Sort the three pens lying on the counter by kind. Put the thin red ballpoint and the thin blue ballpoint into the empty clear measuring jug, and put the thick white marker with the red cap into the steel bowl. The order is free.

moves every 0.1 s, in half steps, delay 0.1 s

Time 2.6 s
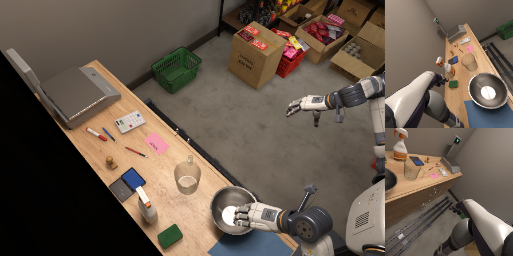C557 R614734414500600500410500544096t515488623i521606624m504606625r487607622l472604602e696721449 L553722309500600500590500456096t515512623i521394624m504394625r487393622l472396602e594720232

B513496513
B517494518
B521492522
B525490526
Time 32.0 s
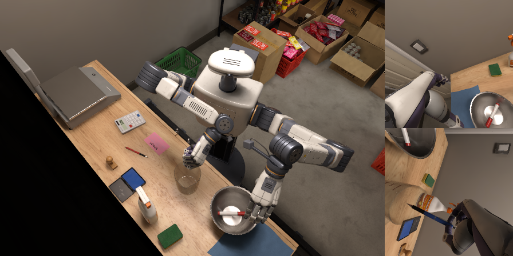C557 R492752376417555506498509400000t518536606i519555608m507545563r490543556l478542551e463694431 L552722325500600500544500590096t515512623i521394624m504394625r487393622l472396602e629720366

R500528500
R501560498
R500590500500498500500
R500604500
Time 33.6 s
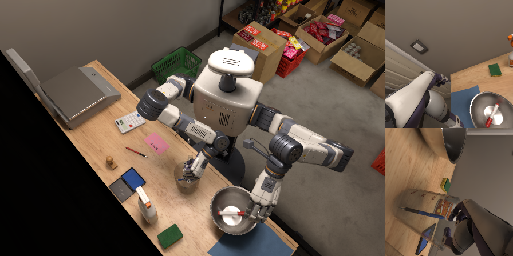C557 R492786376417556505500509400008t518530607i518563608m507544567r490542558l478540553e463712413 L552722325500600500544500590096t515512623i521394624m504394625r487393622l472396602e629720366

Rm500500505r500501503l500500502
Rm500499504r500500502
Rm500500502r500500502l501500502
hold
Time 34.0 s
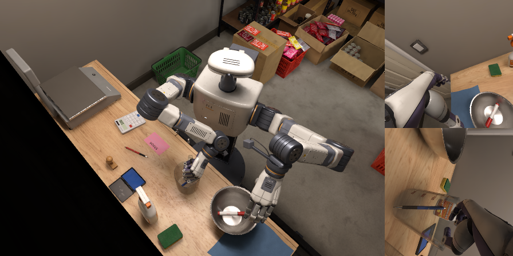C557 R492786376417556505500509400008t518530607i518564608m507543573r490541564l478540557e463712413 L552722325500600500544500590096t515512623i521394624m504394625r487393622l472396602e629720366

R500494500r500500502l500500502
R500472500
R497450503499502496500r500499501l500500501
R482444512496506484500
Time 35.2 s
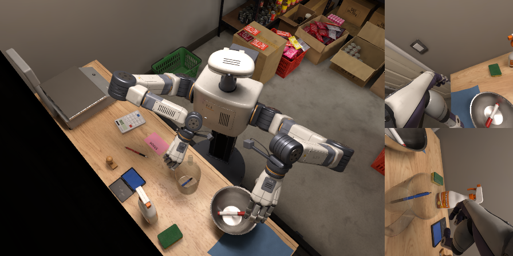C557 R478776385449586506487499401011t518528607i518566608m507544574r490540566l479539560e431713437 L552722325500600500544500590096t515512623i521394624m504394625r487393622l472396602e629720366

R446512531489512464500
R443516535491512464500
R440520538491512464500
R433526542490512466500
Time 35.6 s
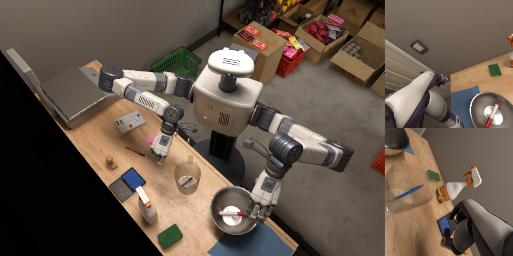C557 R466779393477597502476496403011t518528607i518566608m507544574r490540566l479539560e414724457 L552722325500600500544500590096t515512623i521394624m504394625r487393622l472396602e629720366

R426532547490512466500
R418540551491512464500
R415546554490512466500
R415552556492510469500
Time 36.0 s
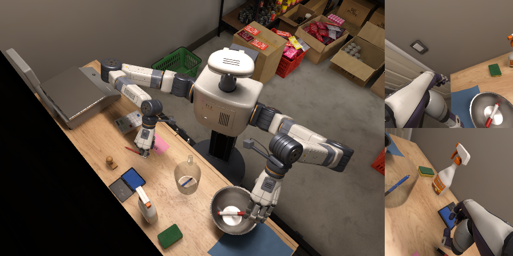C557 R453785401499600496468496405011t518528607i518566608m507544574r490540566l479539560e404744488 L552722325500600500544500590096t515512623i521394624m504394625r487393622l472396602e629720366

R415554554493510473500
R415556554493510473500
R416556552493510473500e561560613
R418562551492508475500
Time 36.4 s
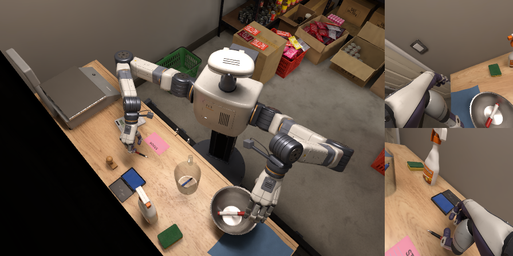C557 R436797413520597490461498408011t518528607i518566608m507544574r490540566l479539560e413761520 L552722325500600500544500590096t515512623i521394624m504394625r487393622l472396602e629720366

R426564547493506480500
R447562536497504489500
R470550521499502496500
R488530507
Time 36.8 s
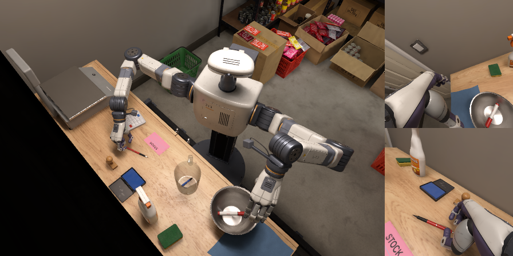C557 R422810422534593484456500410011t518528607i518566608m507544574r490540566l479539560e423768535 L552722325500600500544500590096t515512623i521394624m504394625r487393622l472396602e629720366

hold
R500500500
hold
R500502500
R502514501499502502500
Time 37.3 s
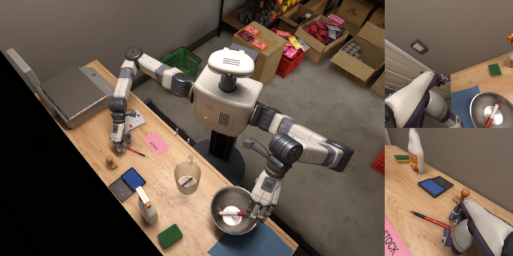C557 R420813423534593484456500410011t518528607i518566608m507544574r490540566l479539560e424768535 L552722325500600500544500590096t515512623i521394624m504394625r487393622l472396602e629720366

R502526501499504502500
R502530501
R502526501500502500500
R500516500e500504500
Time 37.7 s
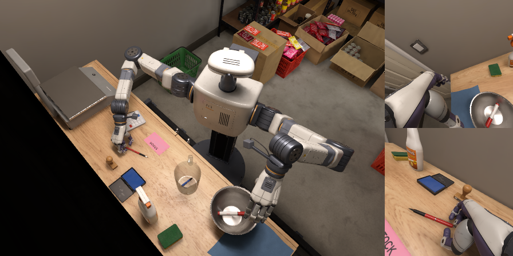C557 R421818423533593483454500411011t518528607i518566608m507544574r490540566l479539560e424767536 L552722325500600500544500590096t515512623i521394624m504394625r487393622l472396602e629720366

R500506500e501506502
hold
Rt500505500i501495500
hold
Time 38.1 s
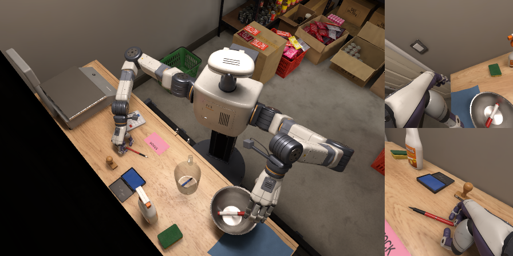C557 R421820423533593483454500411011t518528607i518566608m507544574r490540566l479539560e424768535 L552722325500600500544500590096t515512623i521394624m504394625r487393622l472396602e629720366

Ri500495500
Ri500495500
Ri500495500
Rt500502500i501495500
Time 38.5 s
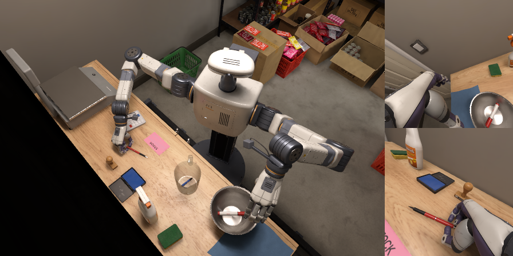C557 R421820423533593483454500411003t518533607i518559608m507544574r490540566l479539560e424768536 L552722325500600500544500590096t515512623i521394624m504394625r487393622l472396602e629720366

Rt499500500i500499500
Rt500502498i501497498l500500499
Rt500505496i501495496m500500497r500500497l501500497
Rt501508495i502492495
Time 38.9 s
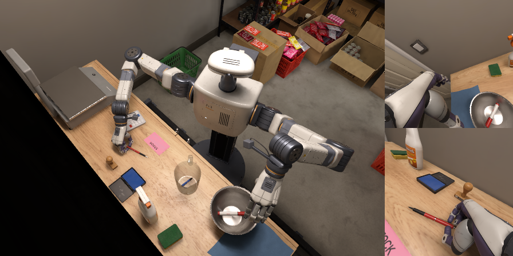C557 R421820423533593483454500411001t518534606i519557608m507544574r490540566l479539559e424768536 L552722325500600500544500590096t515512623i521394624m504394625r487393622l472396602e629720366

R500498500t501506497i501494497m500500497r500500497
R500488500t501507497i501493497m500500497r500500497l501500497
R500476500t500506498i500494498m500500497
R500462500t500504499i500497499m500500497r500500497
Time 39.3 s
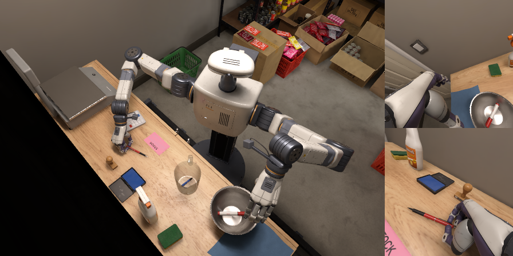C557 R421818423533593483454500411000t518535605i519555607m507544570r490540562l479539556e424768536 L552722325500600500544500590096t515512623i521394624m504394625r487393622l472396602e629720366

R500450500t500503499m500500497r500501497l500500498
R501450498m500500497l500501498
R501456498m500500497r500501498
R500472500m500501498r500501499l500501499
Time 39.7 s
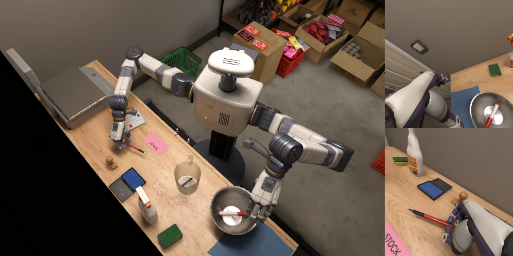C557 R421808423533593483454500411000t518535606i519555608m507544566r490541559l479539553e424768536 L552722325500600500544500590096t515512623i521394624m504394625r487393622l472396602e629720366

R500490500e501510498
Re501510498
hold
R502498499
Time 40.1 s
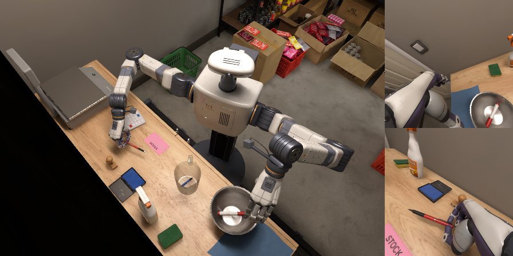C557 R421806423533593483454500411000t518535606i519555608m507545564r490541558l479540552e424769536 L552722325500600500544500590096t515512623i521394624m504394625r487393622l472396602e629720366

R515480490502496509500i501498499r499501500l500501500
R530460479504490518500t501502499m500500501
R547442469506486526500i500498499
R558432461506482531500m500499501
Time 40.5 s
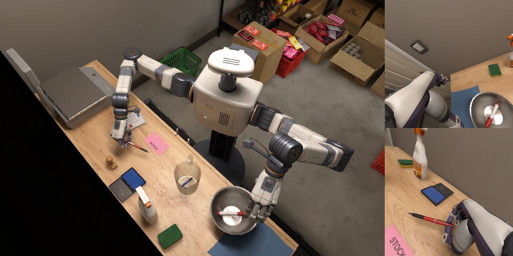C557 R425801420526596486458498409000t518535606i519555608m507545565r490542558l478541552e422768533 L552722325500600500544500590096t515512623i521394624m504394625r487393622l472396602e629720366

R563426459505482535500t500503499
R563424459505482535500t500504498i500497498
R562424460506482533500m500500499r500501499
R562426460506480533500i501496498m500501498r500501498l500500499
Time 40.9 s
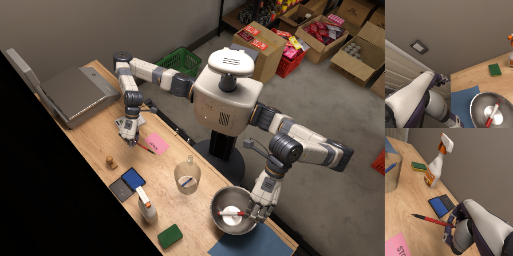C557 R437785412502600492472493404000t518535606i519555608m507544565r489542558l478541552e411759517 L552722325500600500544500590096t515512623i521394624m504394625r487393622l472396602e629720366

R562428460506480533500t501505498i501495498l500501499
R563428459505482535500m500501498e490408382
R563432459505482535500t501507497i501494497
R565434459506482533500t501506497i501495497
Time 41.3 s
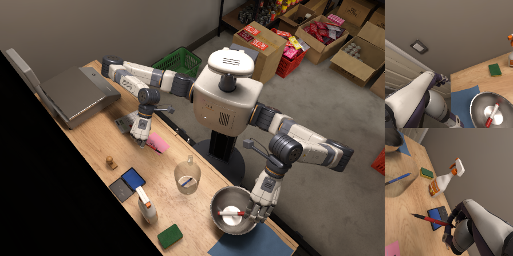C557 R449769403478597495487492401000t518535606i519555608m507545563r490543556l478542551e405742492 L552722325500600500544500590096t515512623i521394624m504394625r487393622l472396602e629720366

R567438458506482533500t500504498i500497498
R569444456505480535500t500503499i500497499m500499502r500500501l501499501
R572452455507480535500m500499503r500499502e558412404
R574456453506482533500l501499502
